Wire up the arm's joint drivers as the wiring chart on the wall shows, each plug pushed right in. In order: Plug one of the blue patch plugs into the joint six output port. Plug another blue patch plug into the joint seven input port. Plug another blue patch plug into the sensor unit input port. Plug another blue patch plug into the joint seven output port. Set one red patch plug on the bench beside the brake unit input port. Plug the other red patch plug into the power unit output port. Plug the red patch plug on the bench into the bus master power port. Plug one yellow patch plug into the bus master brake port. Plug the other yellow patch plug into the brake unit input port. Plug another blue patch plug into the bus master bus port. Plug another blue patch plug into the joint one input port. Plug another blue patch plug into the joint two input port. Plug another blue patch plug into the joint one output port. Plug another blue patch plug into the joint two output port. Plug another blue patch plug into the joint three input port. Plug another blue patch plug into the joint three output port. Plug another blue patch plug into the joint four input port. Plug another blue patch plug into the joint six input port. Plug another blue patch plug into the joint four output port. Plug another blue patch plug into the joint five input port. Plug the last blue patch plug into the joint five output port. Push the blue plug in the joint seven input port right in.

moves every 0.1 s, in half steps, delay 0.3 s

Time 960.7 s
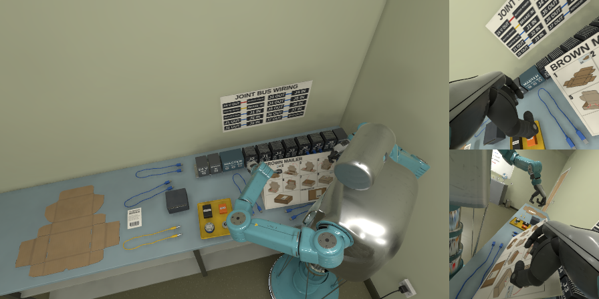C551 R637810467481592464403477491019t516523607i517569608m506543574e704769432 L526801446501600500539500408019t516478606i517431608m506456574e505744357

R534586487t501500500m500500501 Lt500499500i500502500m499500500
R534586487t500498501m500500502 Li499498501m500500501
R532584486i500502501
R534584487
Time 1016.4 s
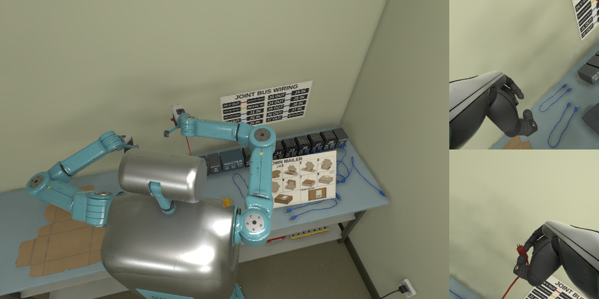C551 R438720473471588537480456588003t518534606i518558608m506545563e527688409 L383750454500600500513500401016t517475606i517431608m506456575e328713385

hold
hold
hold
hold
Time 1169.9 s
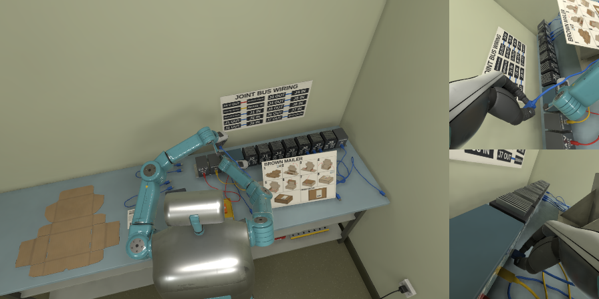C551 R511861504493594533598500521002t515536624i516560625m506545563e533814424 L483780482482597518431500427003t517465624i517440625m506455562e414750422

R487498518
R486498517
R487498515
R488500514
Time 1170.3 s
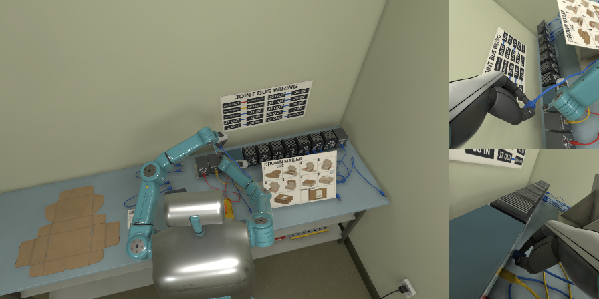C551 R511861505493594533598500521001t514537623i515560625m506545563e532814425 L483779482482597518431500427003t517465624i517440625m506455562e414750422

R494502508
R499504502500498500500
R500504500
hold
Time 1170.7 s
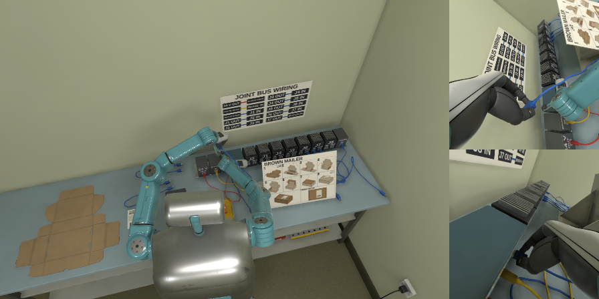C551 R511861505493594533598500521001t512537623i515561625m506545563e531813425 L483779482482597518431500427003t517465624i517440625m506455562e414750422

hold
R498502503t508538479i509461477
hold
hold
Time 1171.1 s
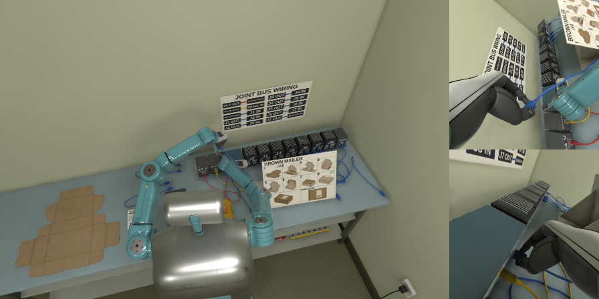C551 R511861505493594533598500521001t513537623i515561625m506545563e532814425 L483779482482597518431500427003t517465624i517440625m506455562e414750422

hold
hold
hold
hold
hold
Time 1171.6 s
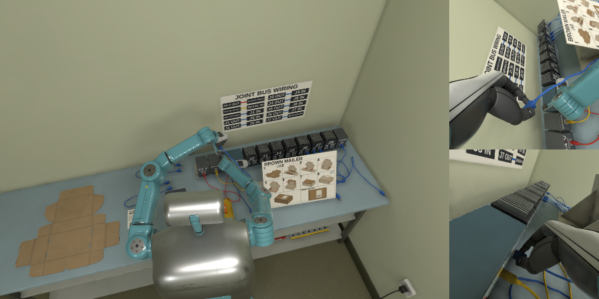C551 R511861505493594533598500521001t512537623i515561625m506545563e532814425 L483780482482597518431500427003t517465624i517440625m506455562e414750422

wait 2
Rt507534483i508464480
Rt503517494i503482494
Rt500499500i500501500
hold
Rt501498500i500501500
Rt501498500i500501500
Rt501497500i500503500
Rt500497499i500503499
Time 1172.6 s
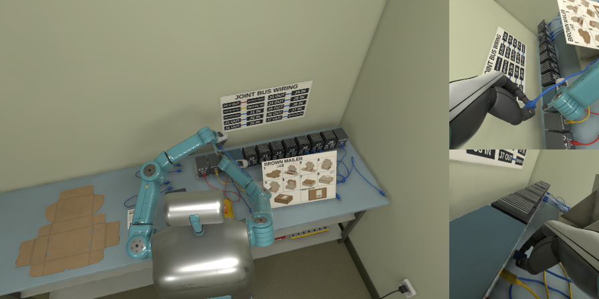C551 R511861505493594533598500522004t511535623i515563626m506545563e532814425 L483780482482597518431500427003t517465624i517440625m506455562e414750422

Rt500498500
Rt501497501i500499500m500501503
Rt502497501m500500506
R501500498m500500505
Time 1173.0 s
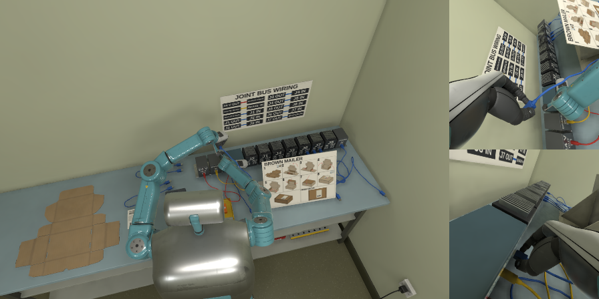C551 R511861505493594533598500522008t512533623i515566626m506545563e532813425 L483780482482597518431500427003t517465624i517440625m506455562e414750422

R503500495m500499506 Lt503484495
R505500493t501500501m500500504
R505500493m500500502
Rt501500500m500500502
